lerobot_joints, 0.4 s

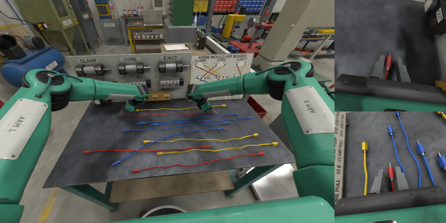R joints 98 27 -128 80 -103 95 -34, 662 -355 829, -4 -71 -70, -100 6 0, 26. L joints 96 11 -127 69 -98 94 -36, 701 224 828, 4 70 -71, 100 -6 0, 26. Torso joints 570. Base. Head -6 44. Camera 139 -9 1364, 71 -7 -70, -10 -100 0
{"right_j1.pos": 98.4, "right_j2.pos": 27.5, "right_j3.pos": -128.1, "right_j4.pos": 79.9, "right_j5.pos": -102.7, "right_j6.pos": 94.7, "right_j7.pos": -33.9, "right_grip.pos": 23, "left_j1.pos": 96.3, "left_j2.pos": 11.2, "left_j3.pos": -127.3, "left_j4.pos": 68.7, "left_j5.pos": -98.1, "left_j6.pos": 94.3, "left_j7.pos": -36.5, "left_grip.pos": 24, "t1.pos": 569.7, "forward.pos": 0.0, "left.pos": 0.0, "turn_left.pos": 0.0, "pan.pos": -5.7, "tilt.pos": 44.0}

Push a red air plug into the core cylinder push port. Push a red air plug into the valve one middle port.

{"right_j1.pos": 97.0, "right_j2.pos": 27.2, "right_j3.pos": -128.2, "right_j4.pos": 79.2, "right_j5.pos": -103.4, "right_j6.pos": 93.9, "right_j7.pos": -33.6, "right_grip.pos": 23, "left_j1.pos": 95.0, "left_j2.pos": 10.9, "left_j3.pos": -127.3, "left_j4.pos": 67.8, "left_j5.pos": -99.0, "left_j6.pos": 93.7, "left_j7.pos": -36.2, "left_grip.pos": 24, "t1.pos": 569.3, "forward.pos": 0.2, "left.pos": -0.2, "turn_left.pos": 0.0, "pan.pos": -5.7, "tilt.pos": 44.0}
